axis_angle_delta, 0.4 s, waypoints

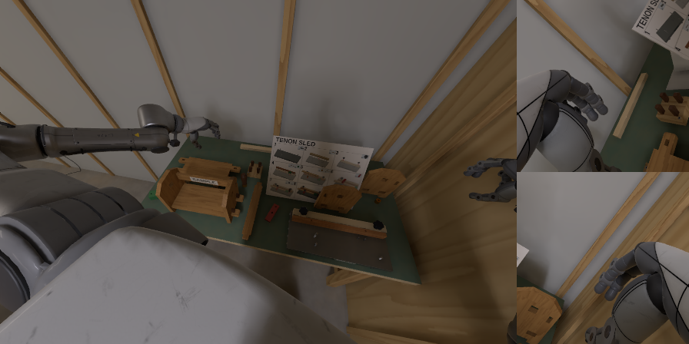R 651 -298 1203, 39 11 -91, 88 24 41, 43, tips 14 21 134, 26 81 135, 7 81 135, -11 43 71. L 472 529 1090, 25 5 -97, -93 31 -22, 71, tips 12 -8 134, 25 -94 135, 7 -95 135, -11 -95 132. Base. Head 33 51. Camera 117 43 1582, 52 34 -78, 55 -84 0

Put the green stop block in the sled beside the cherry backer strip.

right position: 0.1 0.0 0.0; rotation: 0.05 0.63 -0.77 0.1; gripper: 4.3; thumb: 0.0 0.0 0.1; index: 0.0 0.0 0.0; middle: 0.0 0.0 0.0; ring: 0.0 0.0 -0.1
left position: -4.8 8.0 -0.7; rotation: 0.67 0.16 -0.72 7.3; gripper: 8.1; thumb: -0.1 0.7 0.0; index: 0.0 -0.7 0.0; middle: 0.0 -0.6 0.0; ring: 0.0 -0.5 0.0
base: 0.0 0.0 0.0
